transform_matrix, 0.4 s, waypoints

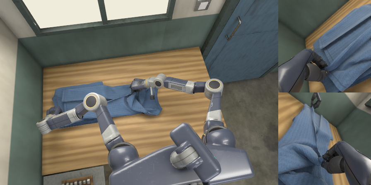R 529 94 63, 6 21 -98, 29 93 22, 0, tips 13 44 124, 22 54 127, 3 46 124, -12 47 122, -28 48 109. L 435 577 70, -1 0 -100, -100 0 1, 0, tips 14 -41 125, 19 -56 126, 4 -56 126, -12 -48 122, -28 -50 109. Base. Camera 0 174 1314, 38 -8 -92, -17 -98 2
right matrix: -0.955 0.291 0.063 0.529 0.297 0.931 0.210 0.094 0.002 0.219 -0.976 0.063; gripper: 0.000; thumb: 0.013 0.044 0.124; index: 0.022 0.054 0.127; middle: 0.003 0.046 0.124; ring: -0.012 0.047 0.122; little: -0.028 0.048 0.109
left matrix: 0.002 -1.000 -0.007 0.435 -1.000 -0.002 0.000 0.577 0.000 0.007 -1.000 0.070; gripper: 0.000; thumb: 0.014 -0.041 0.125; index: 0.019 -0.056 0.126; middle: 0.004 -0.056 0.126; ring: -0.012 -0.048 0.122; little: -0.028 -0.050 0.109
base: 0.000 0.000 0.000

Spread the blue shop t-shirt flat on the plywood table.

right matrix: -0.970 0.235 0.058 0.509 0.242 0.936 0.254 0.101 0.005 0.260 -0.966 0.082; thumb: 0.020 0.079 0.104; index: 0.018 0.029 0.115; middle: 0.005 0.038 0.119
left matrix: 0.002 -1.000 -0.008 0.422 -1.000 -0.002 0.001 0.578 -0.001 0.008 -1.000 0.086; thumb: 0.020 -0.079 0.103; index: 0.019 -0.034 0.116; middle: 0.005 -0.044 0.121; ring: -0.012 -0.049 0.121; little: -0.027 -0.051 0.109
